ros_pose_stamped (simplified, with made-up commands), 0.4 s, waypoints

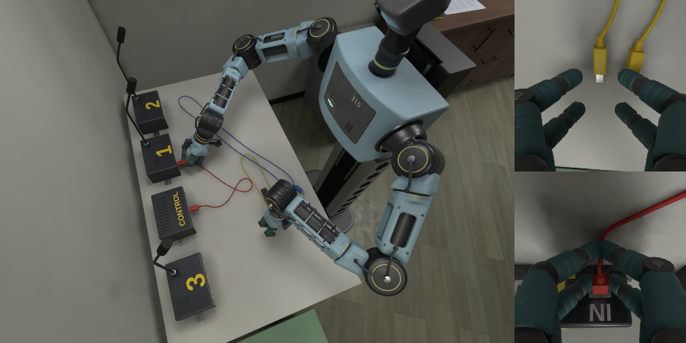R 587 -176 29, 51 2 -86, -2 100 1, 0, tips 18 -5 130, 19 4 130, -19 13 131, -19 -13 130. L 372 181 49, -2 9 -100, -99 -15 0, 31, tips 19 23 131, 19 -24 131, -19 -23 131, -19 23 131. Base. Camera 548 381 903, -20 -43 -88, -93 36 3
right_pose: {position: {x: 0.5867, y: -0.1764, z: 0.0285}, orientation: {x: -0.009, y: 0.964, z: 0.007, w: 0.267}}
right_gripper: {position: 0.0000}
right_thumb: {thumb_x: 0.0181, thumb_y: -0.0047, thumb_z: 0.1303}
right_index: {index_x: 0.0186, index_y: 0.0042, index_z: 0.1303}
right_middle: {middle_x: -0.0186, middle_y: 0.0128, middle_z: 0.1307}
right_ring: {ring_x: -0.0186, ring_y: -0.0125, ring_z: 0.1303}
left_pose: {position: {x: 0.3725, y: 0.1813, z: 0.0491}, orientation: {x: -0.756, y: 0.653, z: 0.035, w: 0.029}}
left_gripper: {position: 0.0308}
left_thumb: {thumb_x: 0.0190, thumb_y: 0.0233, thumb_z: 0.1307}
left_index: {index_x: 0.0186, index_y: -0.0238, index_z: 0.1307}
left_middle: {middle_x: -0.0186, middle_y: -0.0231, middle_z: 0.1311}
left_ring: {ring_x: -0.0186, ring_y: 0.0230, ring_z: 0.1306}
base: {forward: 0.0000, left: 0.0000, turn_left: 0.000}

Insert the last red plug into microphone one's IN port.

right_pose: {position: {x: 0.5868, y: -0.1770, z: 0.0287}, orientation: {x: -0.009, y: 0.963, z: 0.007, w: 0.268}}
right_gripper: {position: 0.0001}
right_thumb: {thumb_x: 0.0183, thumb_y: 0.0356, thumb_z: 0.0927}
right_index: {index_x: 0.0186, index_y: -0.0432, index_z: 0.0678}
right_middle: {middle_x: -0.0186, middle_y: -0.0385, middle_z: 0.0711}
right_ring: {ring_x: -0.0186, ring_y: 0.0375, ring_z: 0.0717}
left_pose: {position: {x: 0.3733, y: 0.1815, z: 0.0487}, orientation: {x: -0.756, y: 0.653, z: 0.036, w: 0.028}}
left_gripper: {position: 0.0314}
left_thumb: {thumb_x: 0.0190, thumb_y: 0.0232, thumb_z: 0.1307}
left_index: {index_x: 0.0186, index_y: -0.0238, index_z: 0.1306}
left_middle: {middle_x: -0.0186, middle_y: -0.0237, middle_z: 0.1308}
left_ring: {ring_x: -0.0186, ring_y: 0.0224, ring_z: 0.1312}
